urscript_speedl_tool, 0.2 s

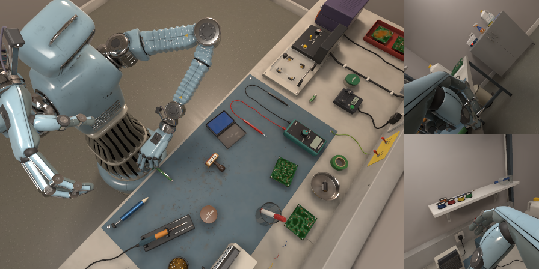R -218 441 163, 74 66 12, 11 5 -99, 108, tips 16 23 126, 25 155 127, 7 155 127, -11 156 122, -28 156 103. L -201 956 308, 6 97 -25, 64 16 75, 7, tips 17 -74 127, 25 -98 127, 7 -98 127, -9 -63 71, -20 -61 62. Camera 968, 0 91 42, 100 0 0

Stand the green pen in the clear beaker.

speedl(in_tool([0.000, 0.000, 0.000, 0.00, 0.00, 0.00]), a=5) # right
rq_move(0) # right
set_thumb([0.000, 0.000, 0.000]) # right
set_index([0.000, 0.000, 0.000]) # right
set_middle([0.000, 0.000, 0.000]) # right
set_ring([0.000, 0.000, 0.000]) # right
set_little([0.000, 0.000, 0.000]) # right
speedl(in_tool([0.000, 0.000, 0.000, 0.00, 0.00, 0.00]), a=5) # left
rq_move(255) # left
set_thumb([0.000, -0.002, 0.003]) # left
set_index([0.001, 0.001, -0.002]) # left
set_middle([0.000, 0.002, -0.002]) # left
set_ring([0.000, 0.000, 0.000]) # left
set_little([0.000, 0.000, 0.000]) # left
